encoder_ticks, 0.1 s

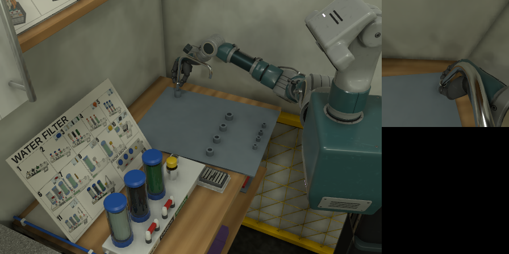R joints 7 58 20 74 56 -61 26, 514 -622 78, 27 27 -93, 71 -70 1, 16, tips 15 29 124, 24 60 125, 7 60 125, -10 41 57, -21 41 52. Torso joints 712. Base. Camera 277 712 962, 11 -76 -64, -99 -13 -2
2125,2706,2280,2887,2680,1350,2345,16,15,29,124,24,60,125,7,60,125,-10,41,57,-21,41,52,712,0,0,2048

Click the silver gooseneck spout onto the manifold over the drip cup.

2129,2714,2282,2894,2683,1337,2352,1,16,37,123,23,56,124,6,57,124,-10,42,56,-21,41,51,712,0,0,2048
